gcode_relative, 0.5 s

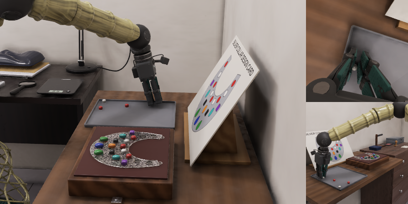R 813 72 871, 25 4 -97, 16 -99 0, 13. Base. Camera 1123 -1292 1380, -21 91 -35, 97 23 1

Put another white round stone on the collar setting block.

G91 G1 X0.1 Y-3.2 Z14.5 A0.0 B0.0 C0.0 S8.0
